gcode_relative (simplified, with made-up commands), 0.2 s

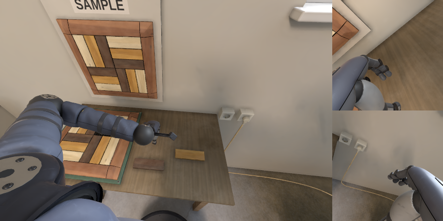R 381 -360 386, 0 0 -100, 100 0 0, 96, tips 15 -12 123, 21 106 124, 4 106 125, -13 107 122, -28 104 102. L 441 231 65, 5 2 -100, -95 -31 -5, 53, tips 15 -13 125, 24 -81 126, 7 -81 126, -10 -40 66, -22 -39 60. Base. Head 24 47. Camera 123 33 654, 62 28 -73, 41 -91 0

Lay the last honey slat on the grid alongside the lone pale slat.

T2 G91 G1 X1.1 Y-48.3 Z-0.6 A-0.4 B0.3 C0.0 S53.6
